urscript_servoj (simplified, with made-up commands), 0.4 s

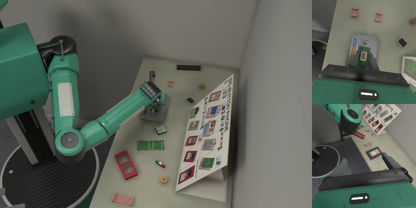R joints 68 28 -39 94 -74 89 -65, 593 -58 297, -12 79 -61, 83 42 37, 110. L joints 78 -18 96 127 86 63 35, 258 567 50, -41 33 -85, 63 77 -1, 28. Torso joints 557. Base. Camera 1100 133 1126, -58 30 -76, 46 89 0
right: servoj([1.1878, 0.4944, -0.6792, 1.6394, -1.2951, 1.5559, -1.1265])
right: rq_move(0)
left: servoj([1.3665, -0.3169, 1.6704, 2.2235, 1.5090, 1.0967, 0.6146])
left: rq_move(190)
set_torso([0.557])
set_base([0.000, 0.000, 0.0000])

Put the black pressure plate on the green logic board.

left: servoj([1.4541, -0.2205, 1.6208, 2.2512, 1.5251, 1.1214, 0.3031])
left: rq_move(84)
set_base([0.000, 0.000, -0.0005])
